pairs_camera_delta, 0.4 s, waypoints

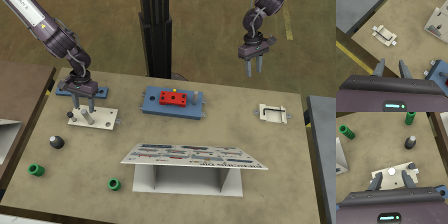R -331 -18 884, -13 79 60, -95 -27 15, 55. L 356 -169 932, 22 80 55, -90 39 -20, 40. Base. Camera 902, -1 -47 -89

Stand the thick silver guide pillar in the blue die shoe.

R: position x=-4 y=+34 z=+35 | L: position x=+0 y=+1 z=+0 | base forward=+0 left=+0 turn_left=+0.0
